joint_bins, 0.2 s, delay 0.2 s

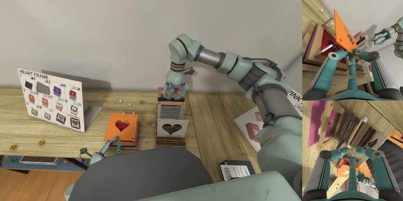R joints 79 38 -76 97 -135 126 28, 490 -192 213, -13 4 -99, -97 22 13, 22, tips 0 -20 147, 16 9 146, -16 9 146. L joints -25 25 -17 115 -47 17 -129, 364 109 91, 80 -61 3, -3 0 100, 0, tips 0 8 146, 5 -4 146, -5 -4 146. Torso joints 388. Base. Camera 100 -14 669, 64 -11 -76, -17 -98 0

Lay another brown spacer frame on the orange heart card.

128 128 128 128 128 128 128 39 128 128 128 128 128 128 128 128 128 128 128 128 128 128 128 128 50 128 128 128 128 128 128 128 128 128 128 128 128 128
